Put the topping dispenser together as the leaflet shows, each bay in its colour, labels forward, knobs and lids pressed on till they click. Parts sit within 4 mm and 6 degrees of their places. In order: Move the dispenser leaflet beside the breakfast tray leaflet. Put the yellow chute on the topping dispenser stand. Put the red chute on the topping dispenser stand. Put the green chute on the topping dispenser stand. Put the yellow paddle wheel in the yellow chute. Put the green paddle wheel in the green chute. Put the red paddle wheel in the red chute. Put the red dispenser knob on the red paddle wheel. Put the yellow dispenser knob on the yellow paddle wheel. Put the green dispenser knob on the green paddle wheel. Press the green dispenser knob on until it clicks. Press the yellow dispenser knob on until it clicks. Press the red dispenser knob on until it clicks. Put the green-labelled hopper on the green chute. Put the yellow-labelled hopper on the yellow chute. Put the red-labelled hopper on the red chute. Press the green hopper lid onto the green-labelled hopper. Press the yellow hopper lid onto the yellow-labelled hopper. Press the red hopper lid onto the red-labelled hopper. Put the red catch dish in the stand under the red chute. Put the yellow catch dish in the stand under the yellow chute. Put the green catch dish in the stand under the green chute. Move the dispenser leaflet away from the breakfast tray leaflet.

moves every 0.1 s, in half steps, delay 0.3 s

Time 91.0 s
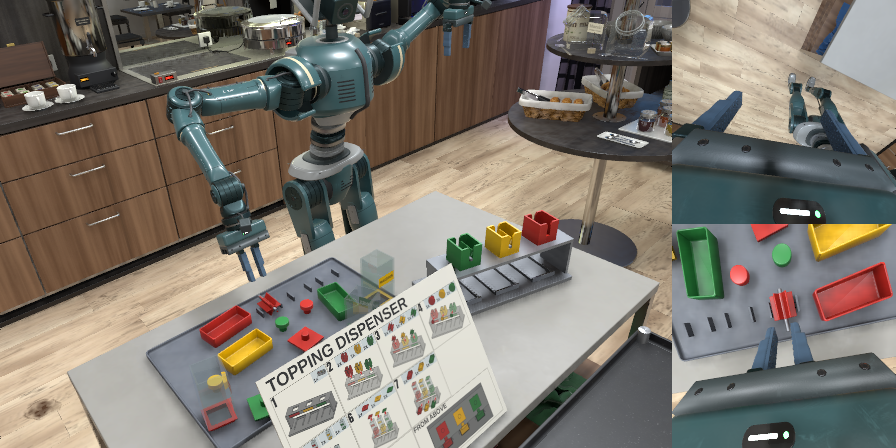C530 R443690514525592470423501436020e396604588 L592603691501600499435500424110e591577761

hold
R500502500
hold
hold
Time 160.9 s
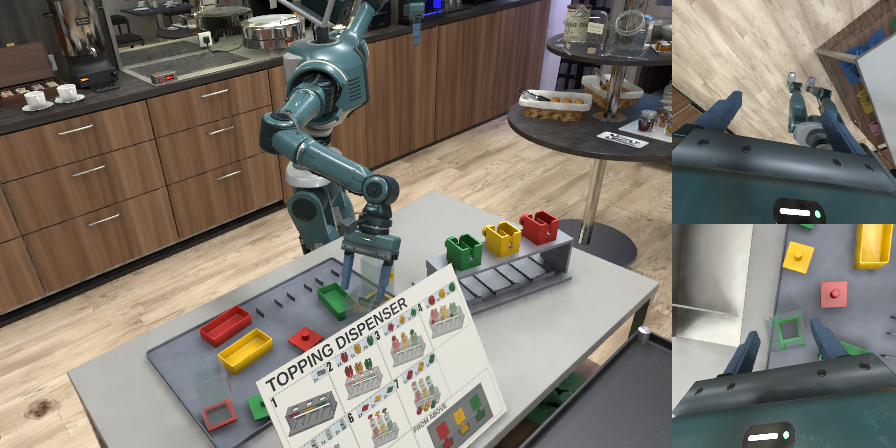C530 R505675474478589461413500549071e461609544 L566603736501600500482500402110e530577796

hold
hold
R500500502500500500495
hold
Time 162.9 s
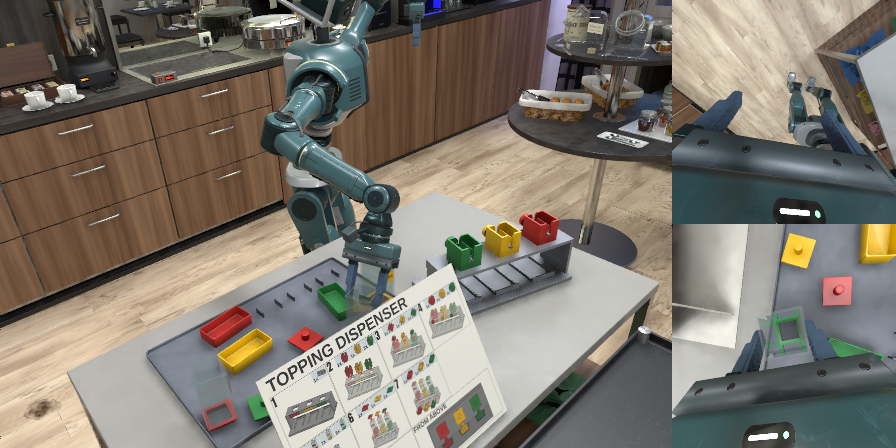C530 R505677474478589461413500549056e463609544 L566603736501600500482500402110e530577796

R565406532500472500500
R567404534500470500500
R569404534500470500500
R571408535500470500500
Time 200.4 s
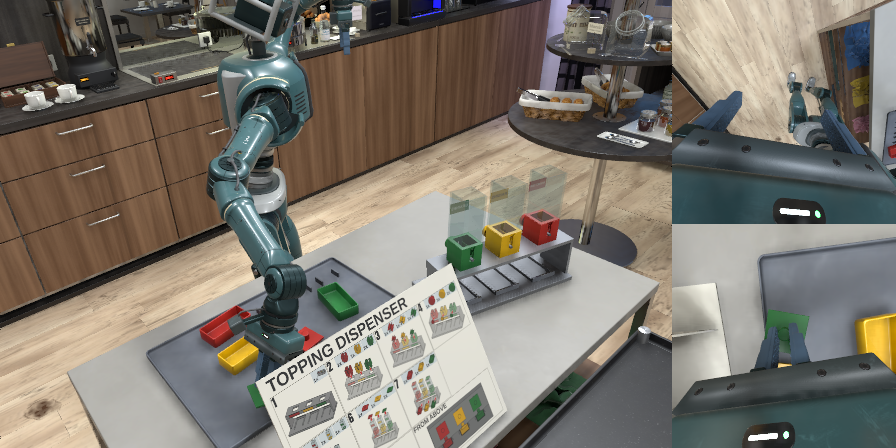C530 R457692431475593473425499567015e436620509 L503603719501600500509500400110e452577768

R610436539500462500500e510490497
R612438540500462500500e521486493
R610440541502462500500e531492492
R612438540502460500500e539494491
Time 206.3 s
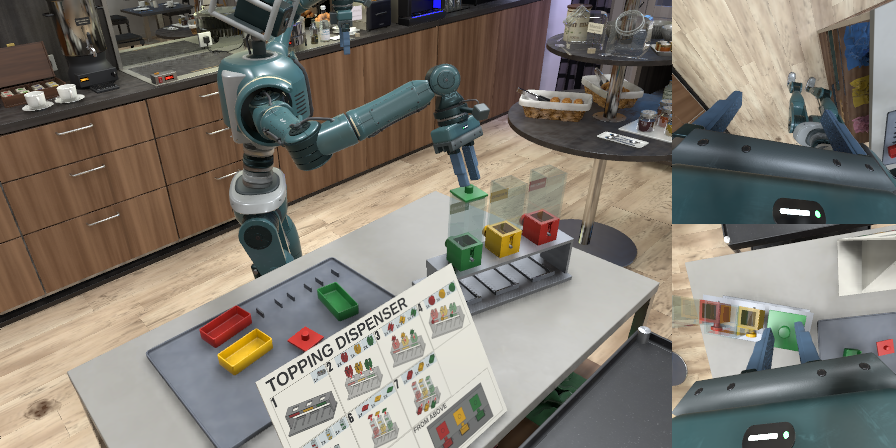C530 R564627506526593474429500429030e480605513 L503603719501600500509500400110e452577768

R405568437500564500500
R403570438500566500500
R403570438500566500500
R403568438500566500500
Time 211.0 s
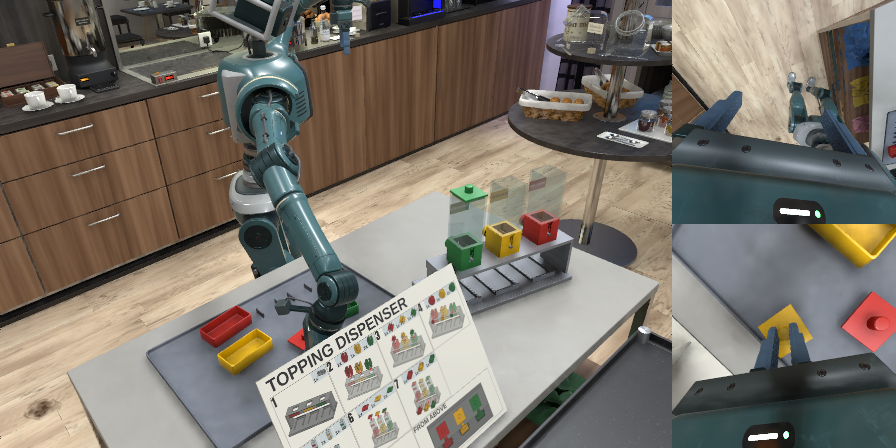C530 R473702447463593495486500599016e462614508 L503603719501600500509500400110e453577768

R583446554498464500500
R590448559498460502500
R586454558500462502500
R575462549502468500500
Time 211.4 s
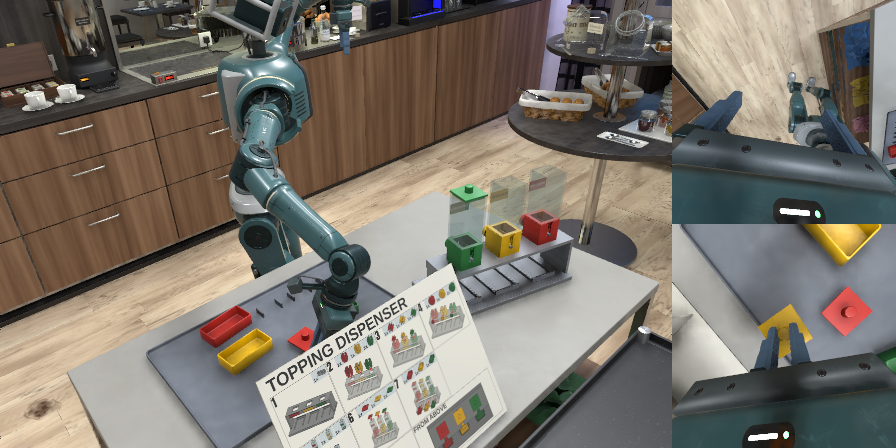C530 R482691453465593490472500596016e451614507 L503603719501600500509500400110e453577768

R559470539502474500500
R546476530500480500500
R533484522500486500500
R522490515500490500500
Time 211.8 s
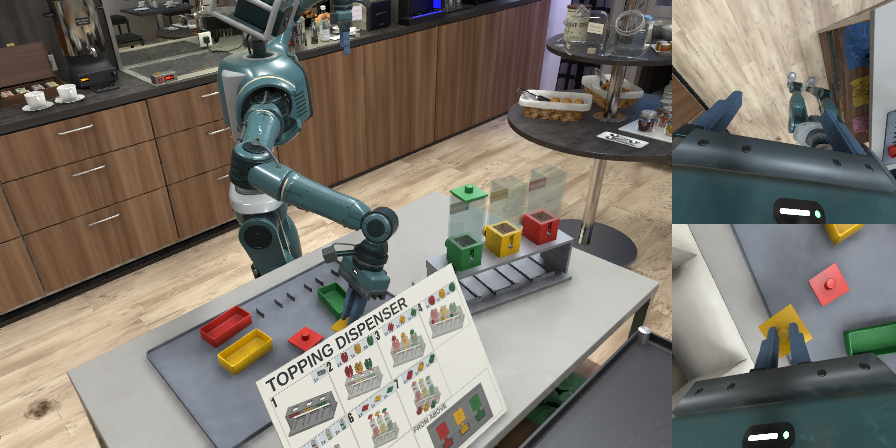C530 R498682464468593481449500586016e450612507 L503603719501600500509500400110e453577768

R511496507
hold
hold
B501501499
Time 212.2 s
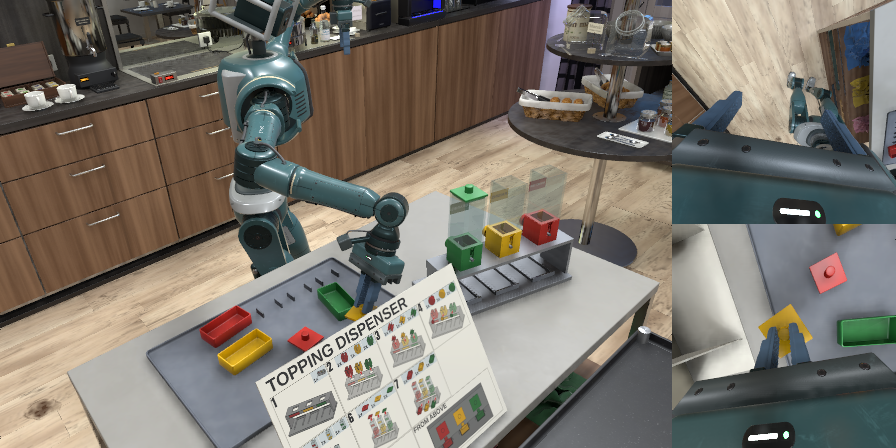C530 R504679469470593478441500580016e452612507 L503603719501600500509500400110e453577768

B506505492
B516512481
B527521468
B534526459
B536528455
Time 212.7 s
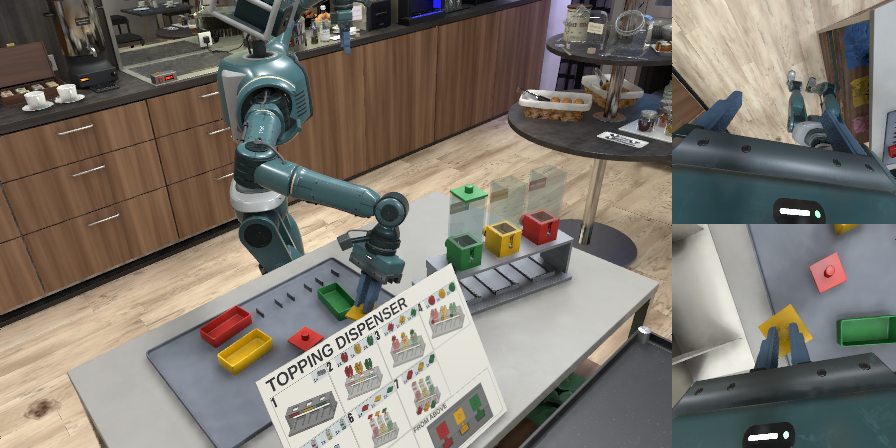C530 R504679469470593478441500581016e452612508 L504603719501600500508500400110e454577768

B534526458
B527521466
B517513479
B507506490
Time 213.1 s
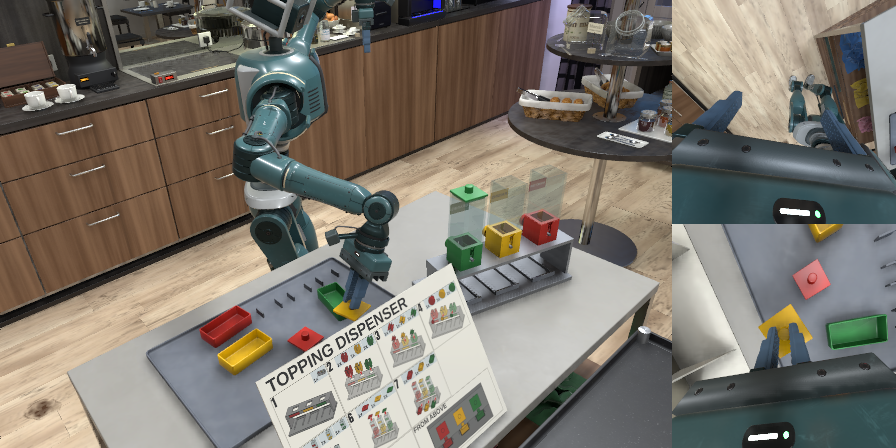C530 R497678473468593481450500587016e449612517 L524603723501600500497500400110e480577776

B505506492
B511513483
B520522472
B526528464
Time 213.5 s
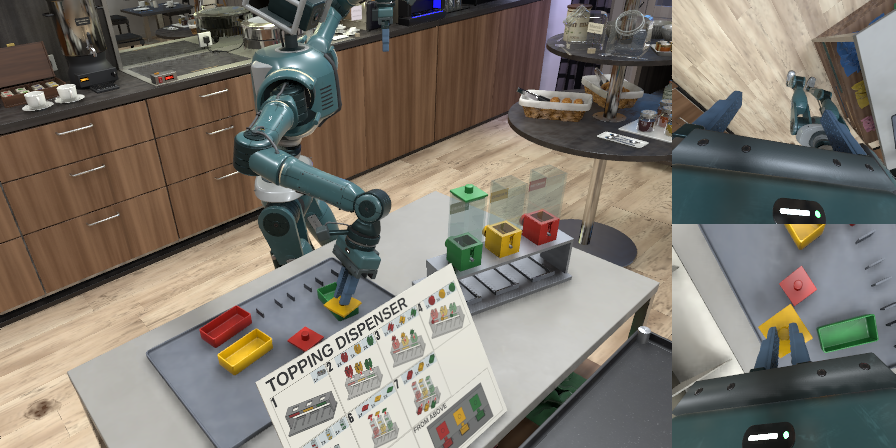C530 R493678476466593484456500590016e448612523 L538603723500600500490500400110e497577780

B528530461
B527529462
B523526467
B517519475
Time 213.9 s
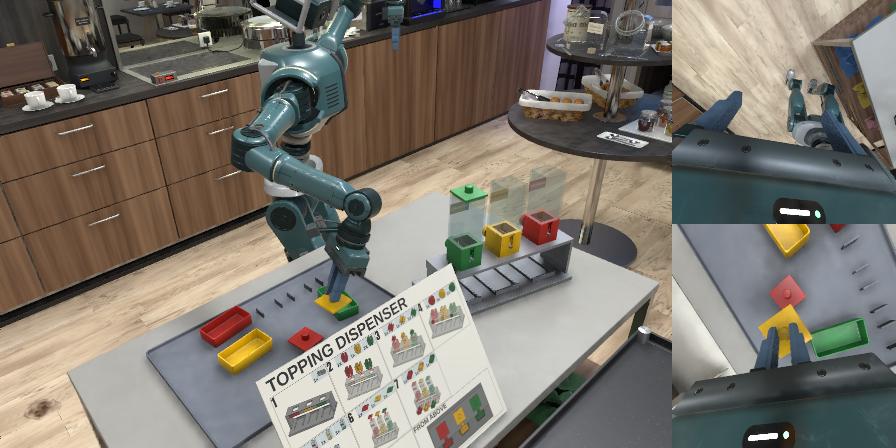C530 R488679481465593486463500593016e446612531 L549603724501600500483500401110e513577783

B510511486
B505505493
B504507493
B508515485
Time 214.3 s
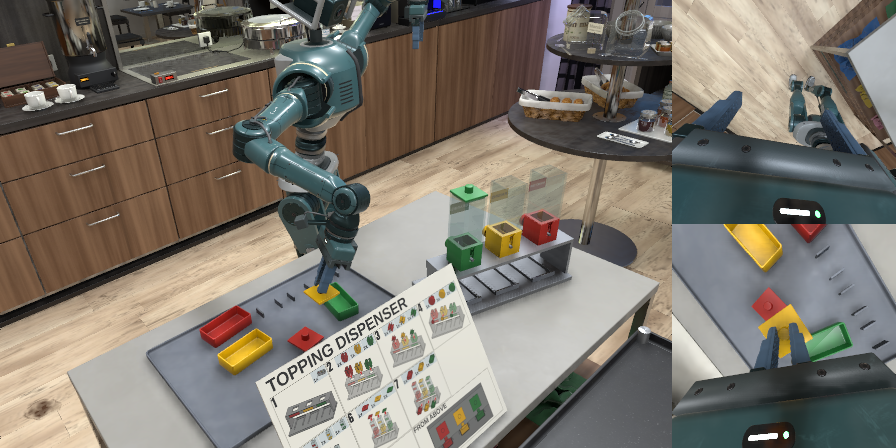C530 R482678488464593489472500596016e445612542 L567603724500600500474500404110e536577787

B513523476
B518529470
B520532467
B520532467
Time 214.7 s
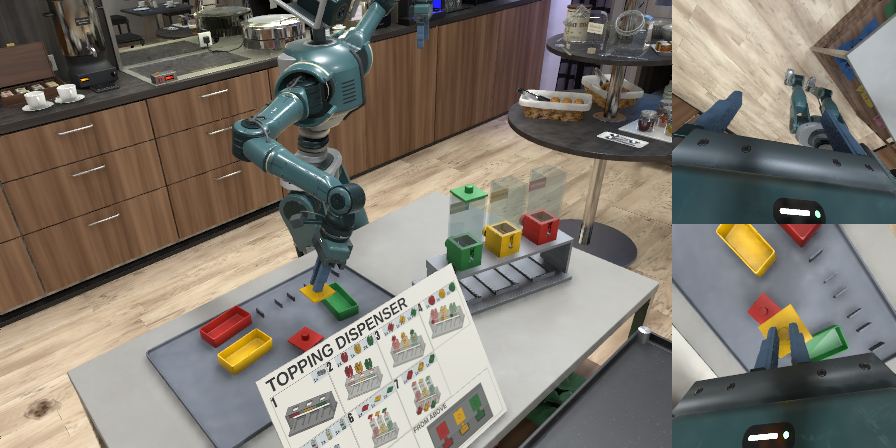C530 R479679490464593491475500597016e445612546 L570603723501600500471500404110e542577788

B517529470
B514524476
B510517483
B505508491
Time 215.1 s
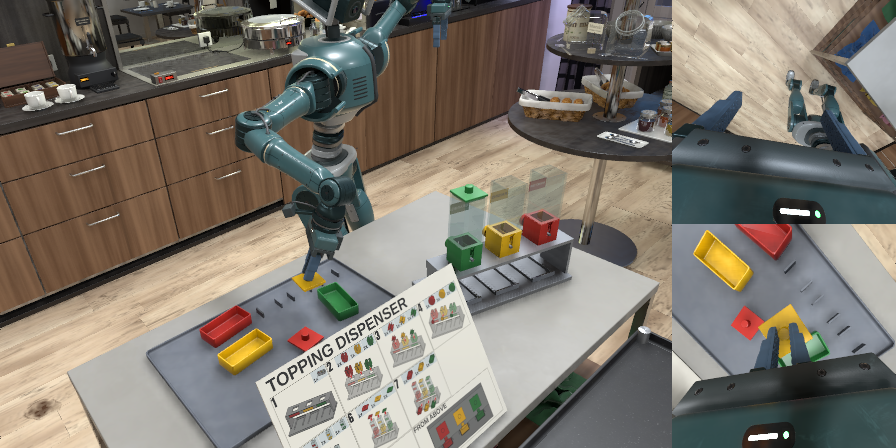C530 R474679501463593494484500599016e444612559 L586603725501600500462500407110e563577791

hold
hold
hold
hold
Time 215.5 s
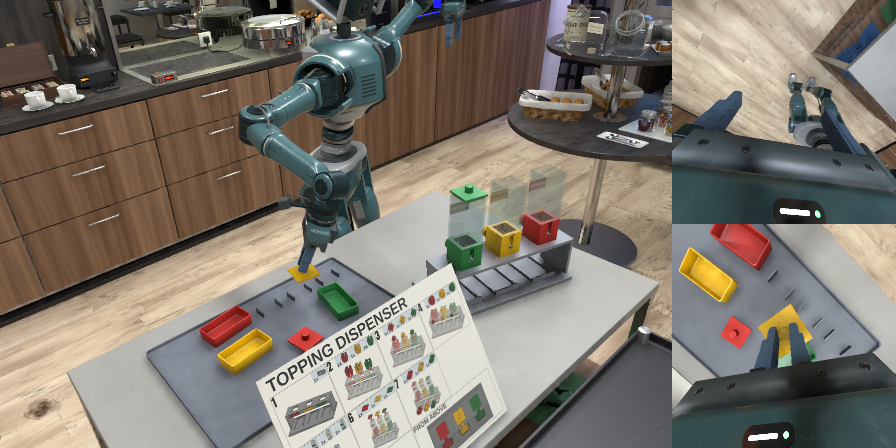C530 R471678508463593496489500599016e445612567 L596603725500600500457500410110e576577792

hold
hold
hold
R502476500
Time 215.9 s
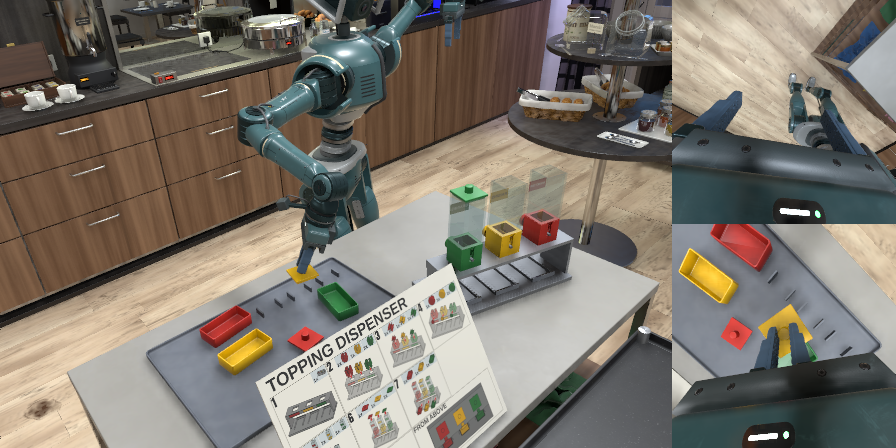C530 R470679507463593496489500599016e444612567 L595603725501600500457500409110e576577792

R506450501500496500500
R522430501500476500500
R538422499500452500500
R554420497500432500500
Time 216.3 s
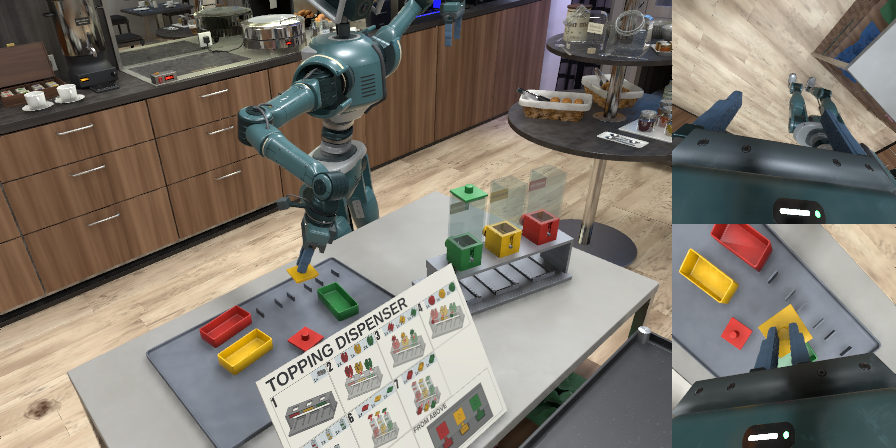C530 R471677507463593496489500599016e444612567 L595603725501600500457500409110e576577792

R562424498500422500500
R577424500500418502500
R587422501500418502500
R599418502500418500500
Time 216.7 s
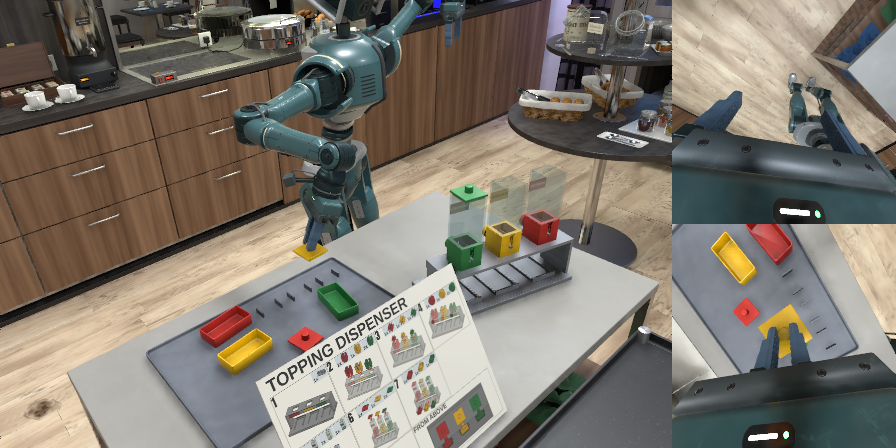C530 R478662507466593485460500592016e442611568 L595603725501600500457500409110e576577792

R605418505502418500500
R608418507500422500500
R610420506500426500500
R612424508500436500500
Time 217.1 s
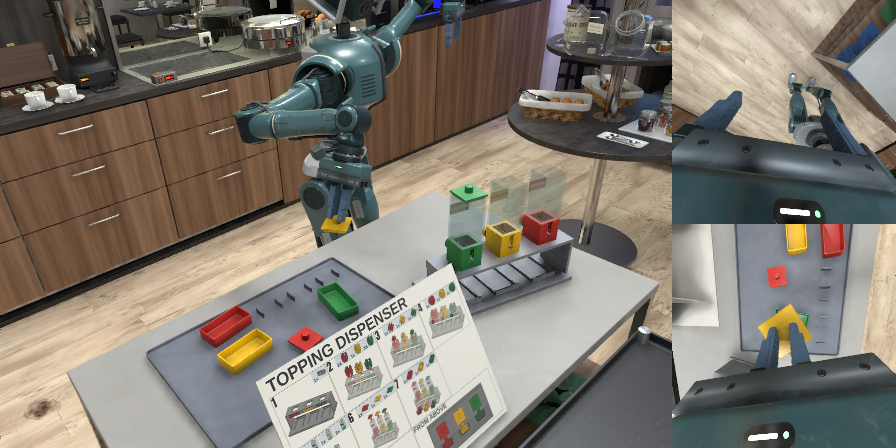C530 R495645508480593468415500553016e445610566 L595603725501600500457500409110e576577792

R614430510500450500500
R618440511500464500500e588466479
R620450511500476500500
R624462511498486498500
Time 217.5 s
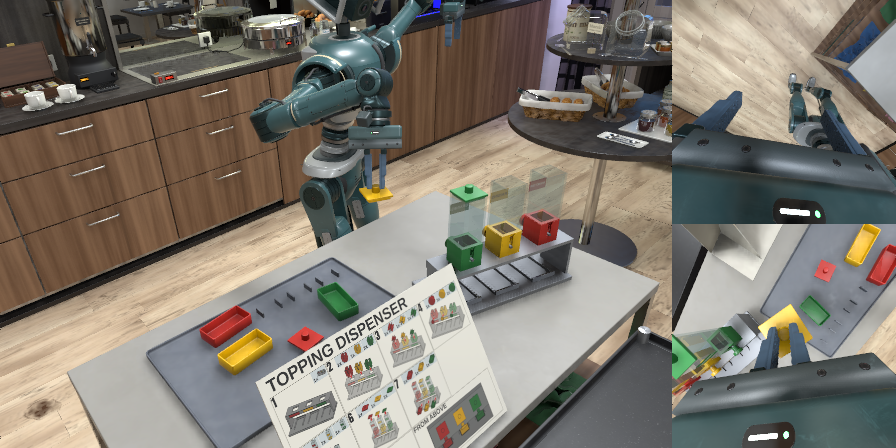C530 R518628510499593463400500504016e457608561 L595603725501600500457500409110e576577792

R627478512
R629490512500498500500
R630496512500500500500
R629502512500512500500
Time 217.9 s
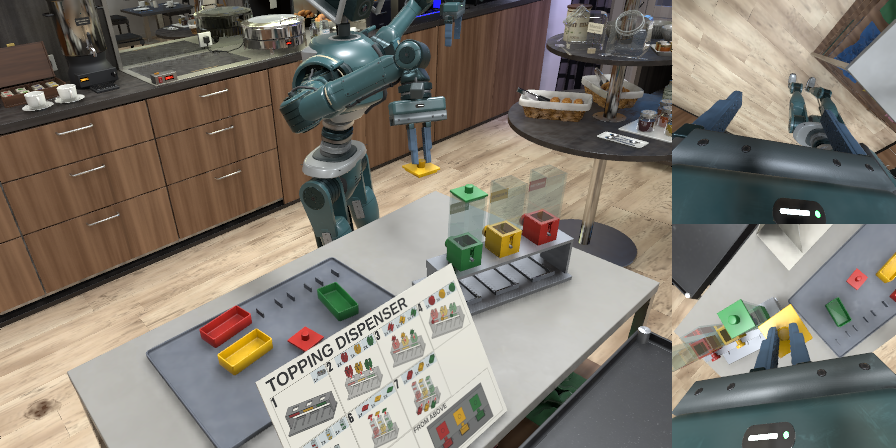C530 R543617512506593463401500484016e477601557 L595603725501600500457500409110e576577792

R623508513498522498500
R606518511498522498500
R586528507498518500500
R555536503500508500500
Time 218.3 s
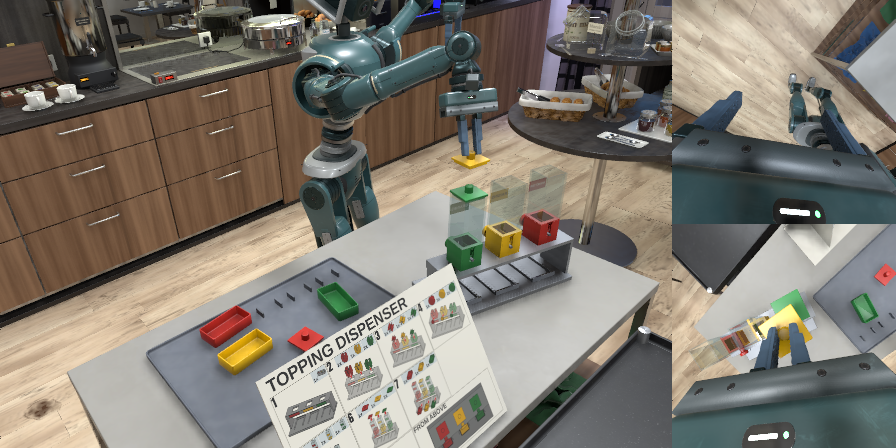C530 R569616515505593464401500486016e503595560 L595603725501600500457500409110e576577792

R528542500500500498500
R510536499500496498500
R502524498
R502514500
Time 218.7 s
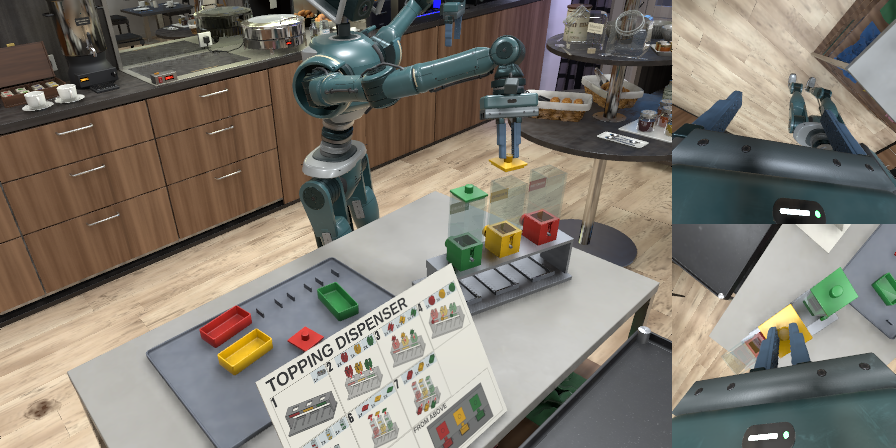C530 R588621517500593463400500498016e524594570 L595603725501600500457500409110e576577792

R502508500
hold
R498502500
hold
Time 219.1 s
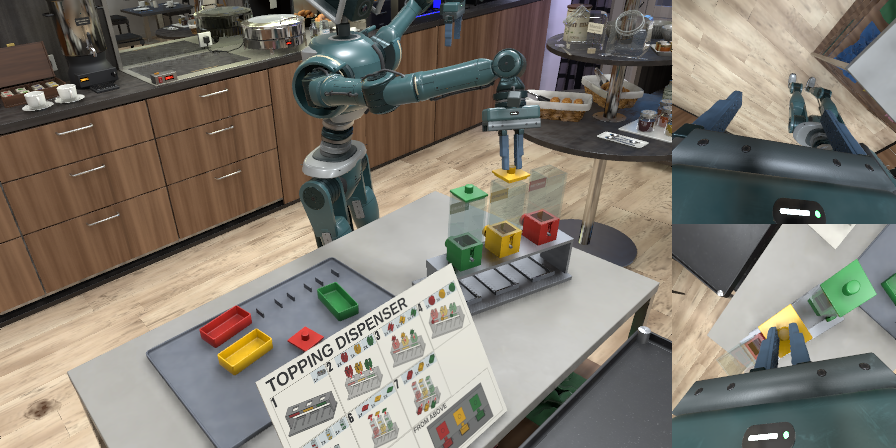C530 R589627517502593463400500496016e523597569 L595603725501600500457500409110e576577792

hold
hold
R498508500
R496516500
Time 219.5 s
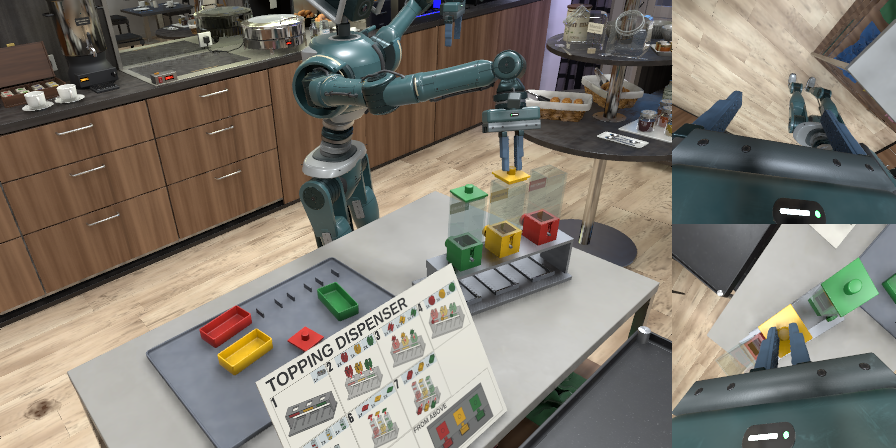C530 R589627517502593463400501496016e523597569 L595603725501600500457500409110e576577792

R498522500
R500520500
R500512502
R500504500
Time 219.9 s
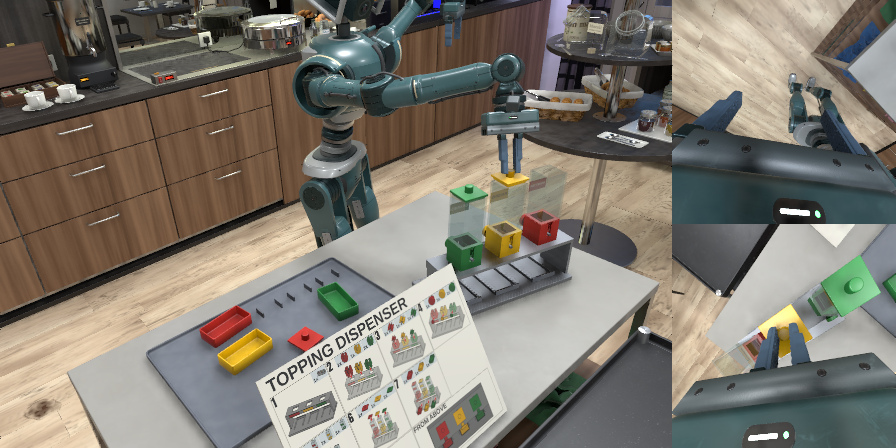C530 R589630517502593463400500496016e522598568 L595603725501600500457500409110e576577792

hold
hold
R500512498
R500518496
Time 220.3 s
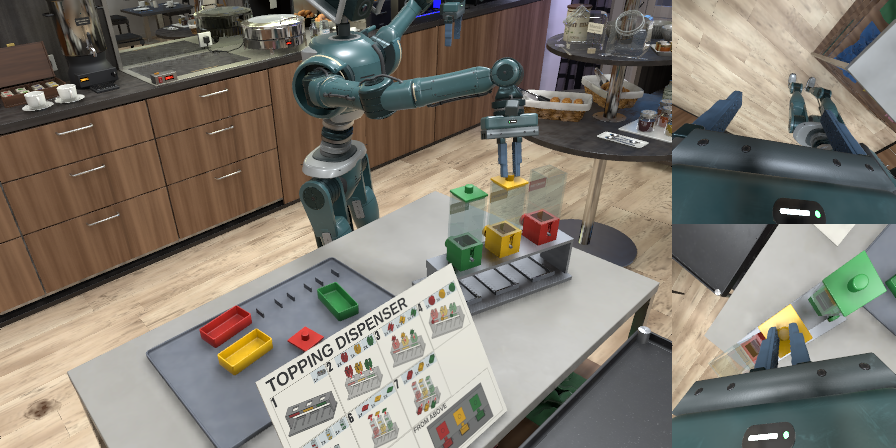C530 R589631517502593463400501496016e521599567 L595603725501600500457500409110e576577792

R499524494
R499530494
hold
hold
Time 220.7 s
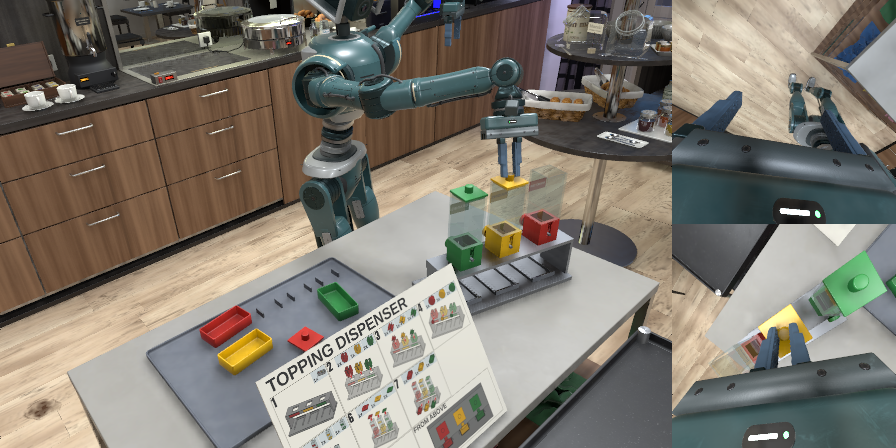C530 R589631518503593462400501496016e521599567 L595603726501600499457500409110e576577792

hold
R500518496
R500510498
R500504498
R500500500500500502514
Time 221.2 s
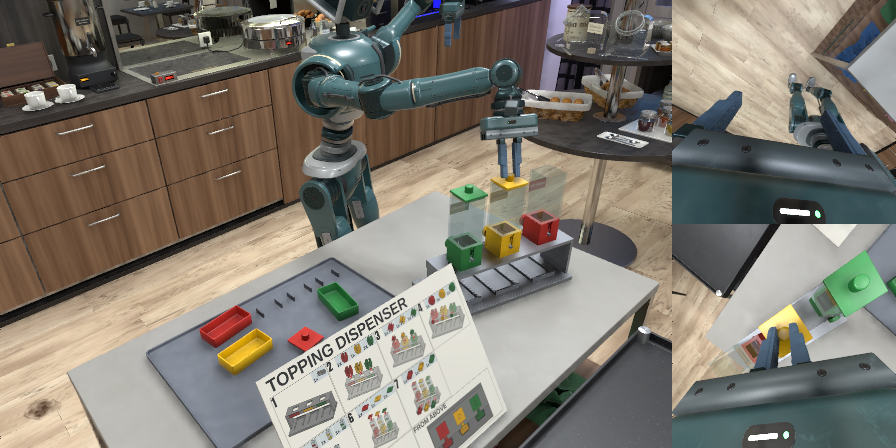C530 R589632517503592462400501496016e521600567 L595603726501600499457500409110e576577792

hold
hold
hold
R498496500
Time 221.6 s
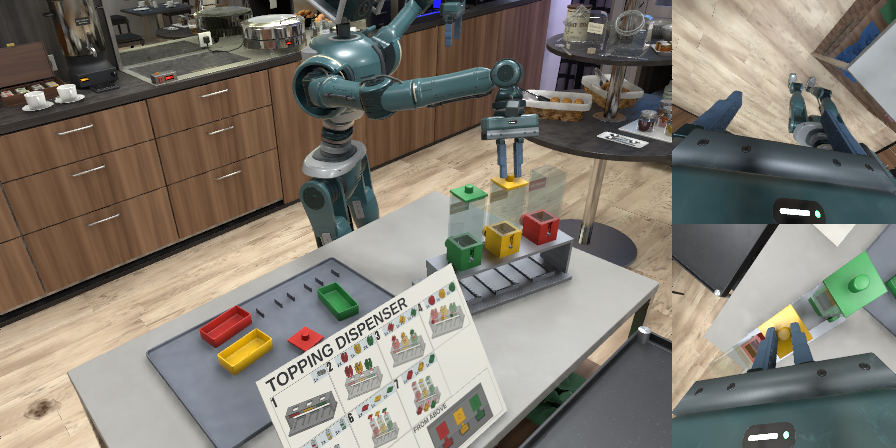C530 R589632517502593462400500496025e521599567 L595603725501600500457500409110e576577792

R498478500
R494456497500502500500
R477442493500506500500
R454444484498510500500
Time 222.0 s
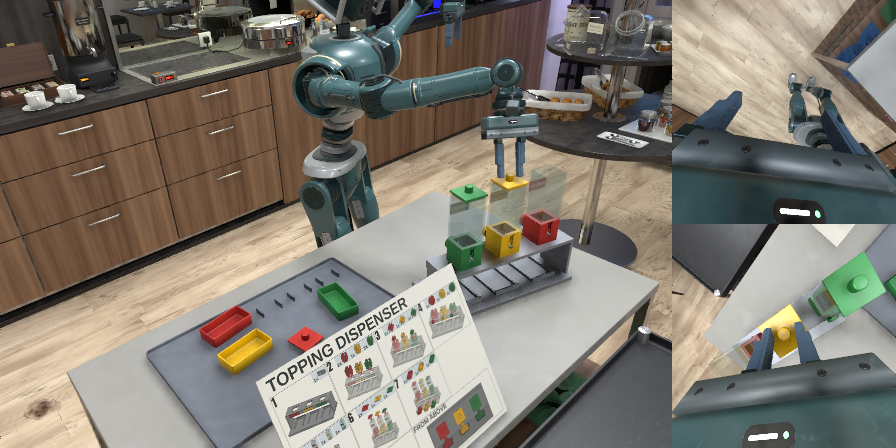C530 R589631517502593462400500496030e521599567 L595603725501600500457500409110e576577792

R420462470496514500500
R392484461496518500500
R378498457496522500500
R378500457496524500500
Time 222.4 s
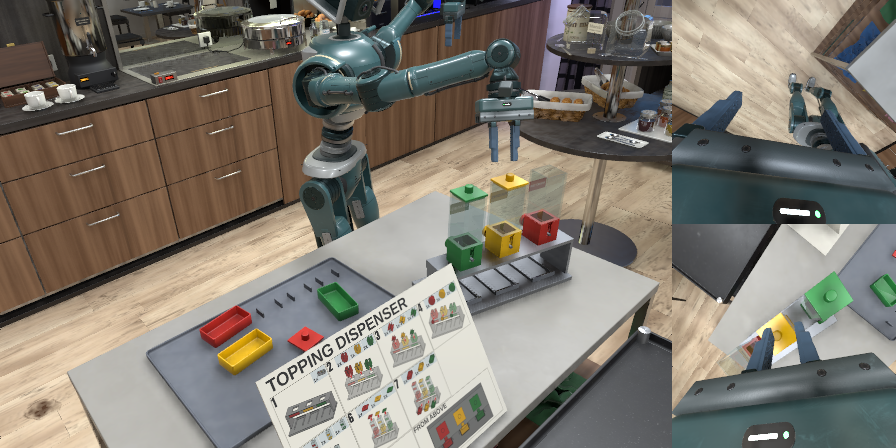C530 R582620515500592461400500501030e520594567 L595603725501600500457500409110e576577792

R378500457496524500500
R376504459494522503500
R376514457494522503500
R380530459496522502503
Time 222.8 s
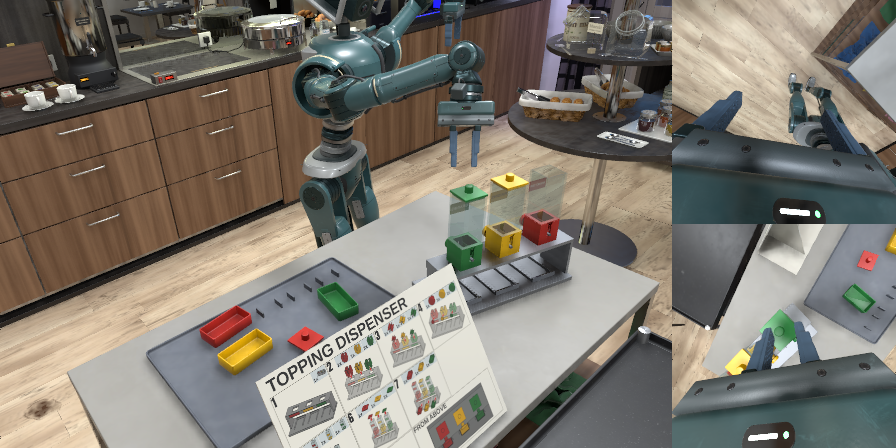C530 R558619506493591459401500517030e501597560 L595603725501600500457500409110e576577792

R388548462496520502500
R395564465496520502500
R403578468496518502500
R409588469496516502500
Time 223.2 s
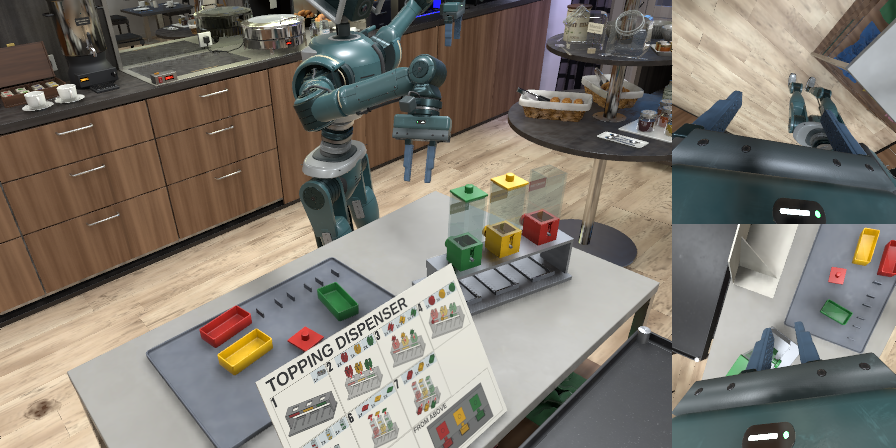C530 R532623497486589457405500532033e483601557 L595603725501600500457500409110e576577792

R416592470496514502500
R418594472496516500500
R418594474498516500500
R418594474498514502500
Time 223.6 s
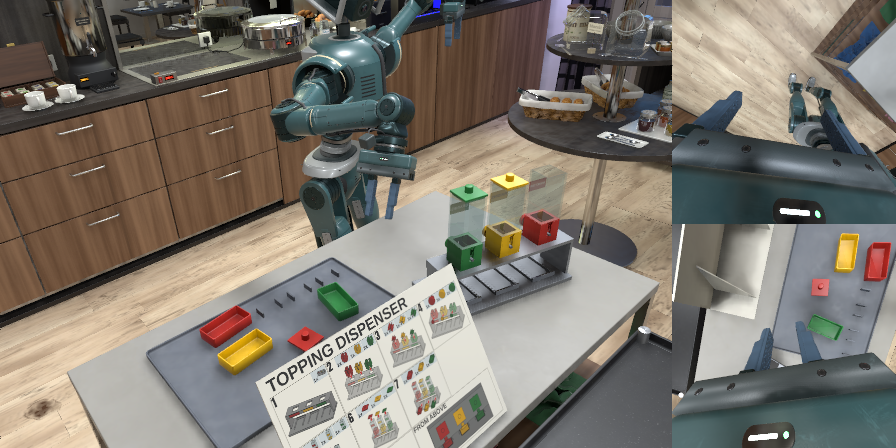C530 R513640490479588457410500543033e468607558 L595603725501600500457500409110e576577792

R418596472498514502500
R418596472496514502500
R420592474496514502500
R420588474496514502500
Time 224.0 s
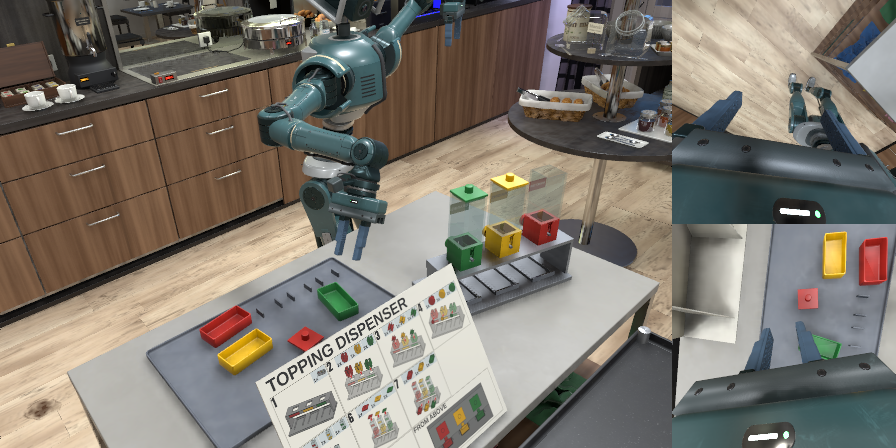C530 R496660484473587458415499553033e458610560 L595603725501600500457500409110e576577792

R431580476498514500500
R443570481498510500500
R464558488498506500500
R479548495
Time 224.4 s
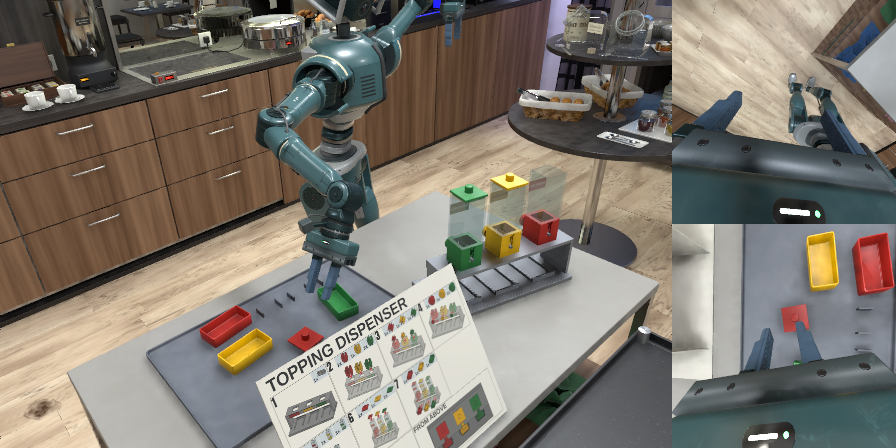C530 R479679478467585460421499562033e457612561 L595603725501600500457500409110e576577792

R494534497
R498522498500500502500
R500512500
R500508500
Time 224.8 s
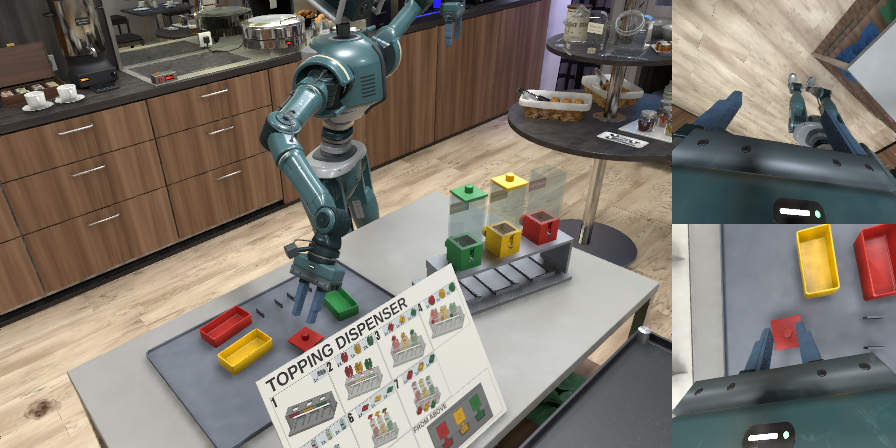C530 R472691476466585460424500565033e460615560 L595603725501600500457500409110e576577792

R500504500
hold
hold
hold
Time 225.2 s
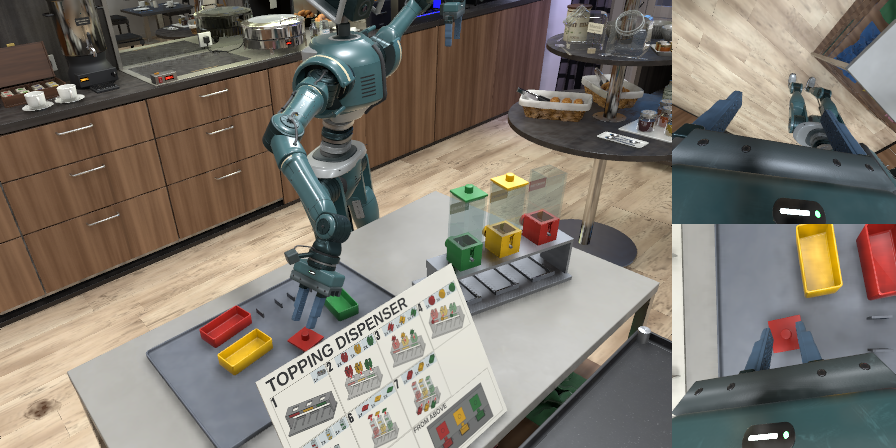C530 R472694476465585460424499565033e462616560 L595603725501600500457500409110e576577792

R500514500500500498500
R500530500
R500536500
R502532500
R500522500
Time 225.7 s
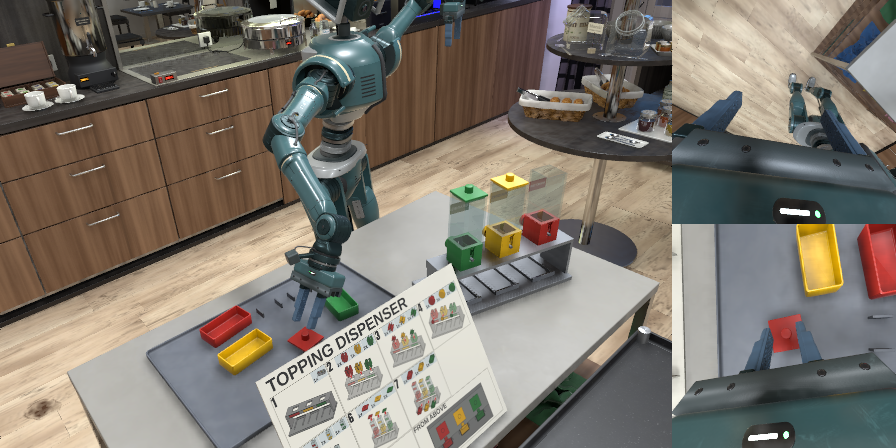C530 R472695476466585460424500565033e462616560 L595603725501600500457500409110e576577792

R500514500
hold
hold
hold
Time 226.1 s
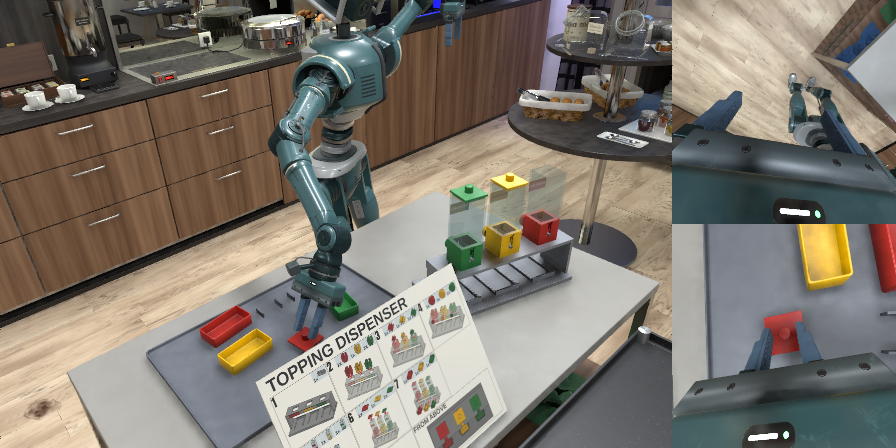C530 R472701476466585460424500565033e465619559 L595603725501600500457500409110e576577792

R500500500500500500467
hold
hold
hold
hold
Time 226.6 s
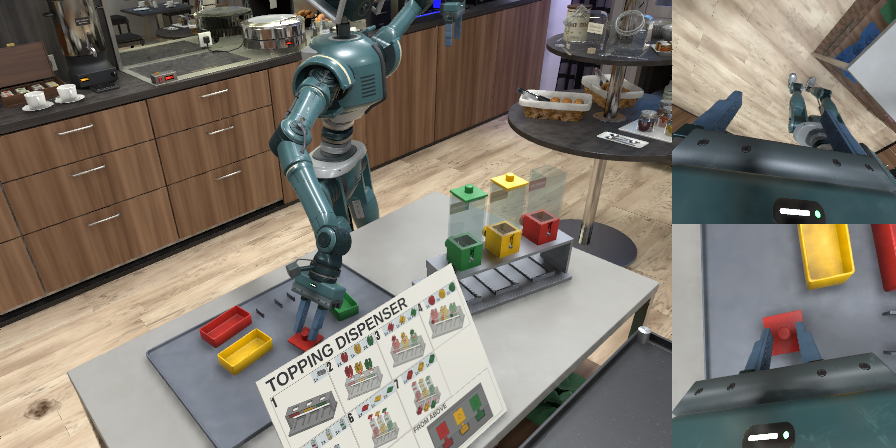C530 R472702476466585460424500565032e466620559 L595603725501600500457500409110e576577792

hold
hold
hold
R502476502
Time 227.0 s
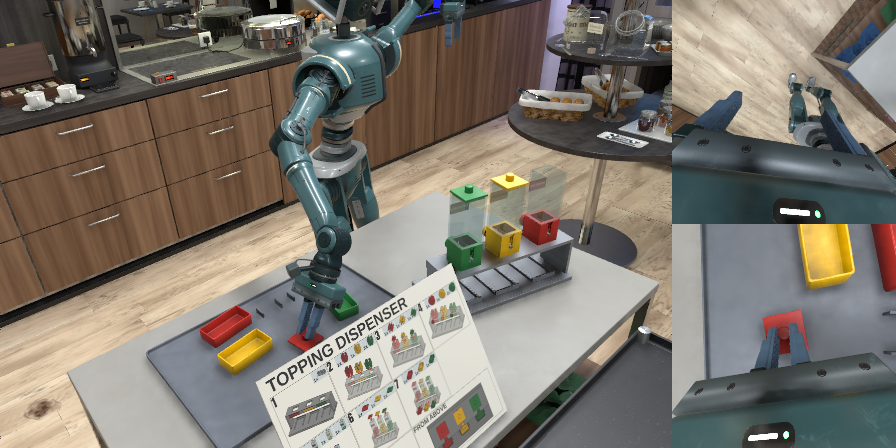C530 R472702476466585460424500565015e466620559 L595603725501600500457500409110e576577792

R511452505500498500500
R530432512500492500500
R553422520500488500500
R571412523500484500500
R580408526500482500500
